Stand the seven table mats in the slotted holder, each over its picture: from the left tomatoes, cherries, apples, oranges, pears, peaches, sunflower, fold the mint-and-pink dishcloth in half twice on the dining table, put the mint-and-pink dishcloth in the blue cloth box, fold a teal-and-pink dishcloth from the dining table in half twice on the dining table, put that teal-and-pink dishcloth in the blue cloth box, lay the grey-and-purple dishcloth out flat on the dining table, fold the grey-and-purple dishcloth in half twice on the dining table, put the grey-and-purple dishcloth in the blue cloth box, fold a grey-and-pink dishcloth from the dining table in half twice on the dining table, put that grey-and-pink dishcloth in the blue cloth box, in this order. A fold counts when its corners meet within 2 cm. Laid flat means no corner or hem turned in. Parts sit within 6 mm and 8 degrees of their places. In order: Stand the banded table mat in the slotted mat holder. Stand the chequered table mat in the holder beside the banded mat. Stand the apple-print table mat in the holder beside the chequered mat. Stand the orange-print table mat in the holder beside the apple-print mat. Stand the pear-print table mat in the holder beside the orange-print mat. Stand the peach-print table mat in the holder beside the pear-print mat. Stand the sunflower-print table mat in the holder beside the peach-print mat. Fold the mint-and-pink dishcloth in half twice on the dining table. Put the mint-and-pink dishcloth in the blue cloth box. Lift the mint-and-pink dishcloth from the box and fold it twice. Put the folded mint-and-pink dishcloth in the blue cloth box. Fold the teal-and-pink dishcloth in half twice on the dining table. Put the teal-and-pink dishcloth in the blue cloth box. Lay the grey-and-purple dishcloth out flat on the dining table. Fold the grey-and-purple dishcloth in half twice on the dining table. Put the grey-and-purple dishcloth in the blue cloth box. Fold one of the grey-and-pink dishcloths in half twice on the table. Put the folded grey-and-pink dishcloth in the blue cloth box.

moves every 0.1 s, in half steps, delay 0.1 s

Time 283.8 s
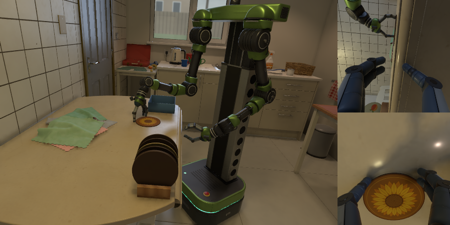C521 R461638574500600502546498589101t500441646i512558646m488558646e545598628 L537642536401500516500600500036t500527646i512474647m488474647e657583566

R548502455498486500500
R547500457500486498500
R547500457500486498500
R549500458500486498500
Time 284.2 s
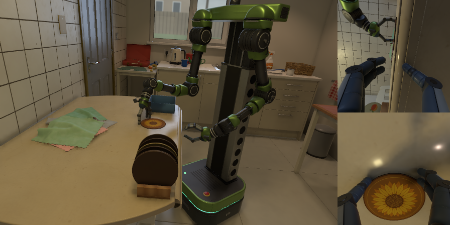C521 R470639566500600502537498593100t500441645i512558646m488559646e547598628 L537642536401500516500600500036t500527646i512474647m488474647e657583566

R549500458500486500500t500499500
R551500458500486500500
R551500460500486500500t500499501
R551500460500486500500
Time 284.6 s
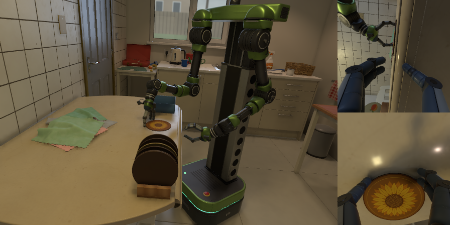C521 R479639558500600502529498596101t500440645i512558646m488559646e549598629 L537642536401500516500600500036t500527646i512474647m488474647e657583566

R549500460500486500500
R549502460500486500500
R549502460500486498500t500501500
R547502463500486498500
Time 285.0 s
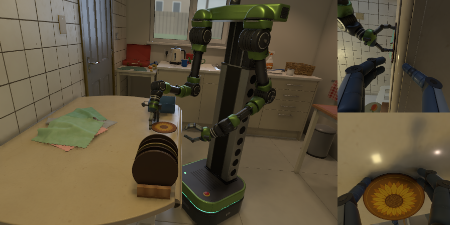C521 R486639552499600502522498597101t500440646i512558646m488558646e550598628 L537642536401500516500600500036t500527646i512474647m488474647e657583566

R544502467500486498500
R538502472500486498500
R533502476500486500500
R531502478500488500500
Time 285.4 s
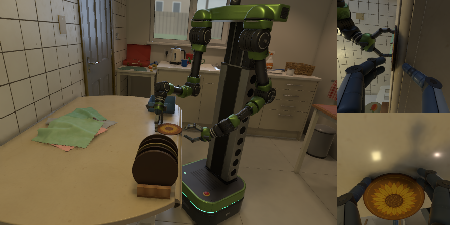C521 R493639546500600501515499599101t500441645i512558646m488558646e550598628 L537642536401500516500600500036t500527646i512474647m488474647e657583566

R529502479500488500500
R526500481500488498500
R522500485500490498500
R518500488500492500500
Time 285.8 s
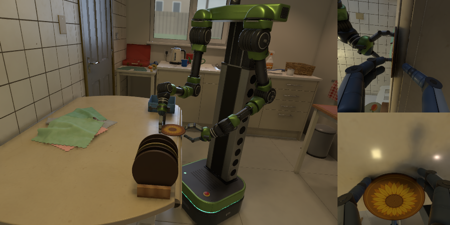C521 R498639543500600501508499600101t500441645i512558646m488559646e550598627 L537642536401500516500600500036t500527646i512474647m488474647e657583566

R511502491500494500500
hold
R504500498
hold
